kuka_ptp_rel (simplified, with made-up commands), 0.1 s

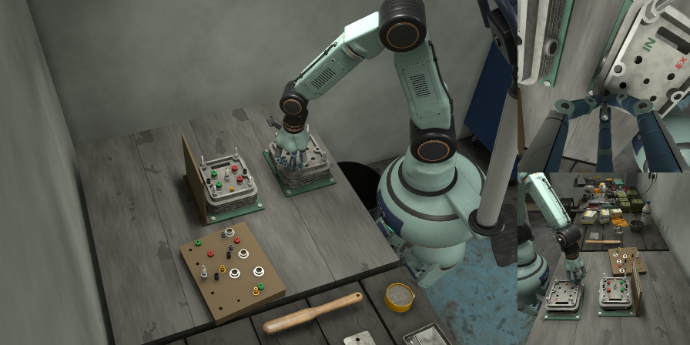R joints 29 9 128 8 35 150, 298 -170 94, 0 1 -100, -100 9 0, 9, tips 0 -11 146, 12 7 146, -10 8 146. Torso joints 238. Base. Camera 791 885 1287, -24 -64 -73, -94 34 1

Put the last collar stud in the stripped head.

PTP_REL {A1 0.03, A2 0.02, A3 0.00, A4 0.00, A5 0.02, A6 3.17}
GRIP(10.2)
SET_thumb({thumb_x 0.0, thumb_y -3.6, thumb_z 0.5})
SET_index({index_x 3.4, index_y 2.1, index_z 1.1})
SET_middle({middle_x -3.4, middle_y 1.8, middle_z 1.0})
